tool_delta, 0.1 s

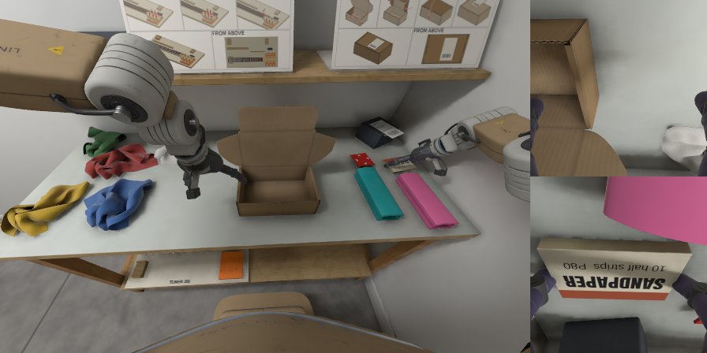R 533 497 501, -10 89 45, -98 0 -21, 98, tips 0 -61 146, 0 54 146. L -134 376 306, 5 96 28, -100 7 -4, 126, tips 0 74 146, 0 -74 147. Base. Head -3 49. Camera 1312, 0 75 66, 100 0 0

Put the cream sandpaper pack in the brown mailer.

R496522469514509493485t500516501i500477500 L500500500500500500500t500500500i500499500 B500500500
